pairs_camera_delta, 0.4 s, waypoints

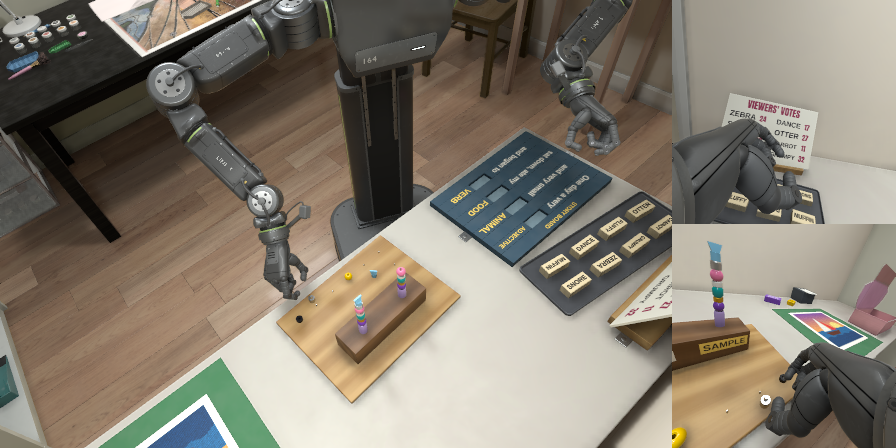R -72 136 1004, 52 65 55, -29 74 -61, 15, tips 14 21 91, 14 59 92, 6 37 62, -9 34 55, -18 34 48. L 477 -132 897, -32 95 2, -83 -29 49, 12, tips 14 -22 90, 14 -57 92, 5 -36 62, -8 -34 56, -18 -33 50. Base. Camera 906, -13 -62 -77

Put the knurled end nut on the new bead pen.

R: position x=-4 y=+8 z=+15 rotation rx=-0.9 ry=+0.0 rz=+2.1 grip=+1 thumb thumb_x=+0 thumb_y=+0 thumb_z=+0 middle middle_x=+0 middle_y=+0 middle_z=+0 ring ring_x=+0 ring_y=+0 ring_z=+0 little little_x=+0 little_y=-1 little_z=+1 | L: position x=+0 y=+0 z=+0 thumb thumb_x=+0 thumb_y=+0 thumb_z=+0 index index_x=+0 index_y=+0 index_z=+0 middle middle_x=+0 middle_y=+0 middle_z=+0 ring ring_x=+0 ring_y=+0 ring_z=+0 little little_x=+0 little_y=+1 little_z=+0 | base forward=+0 left=+0 turn_left=+0.0
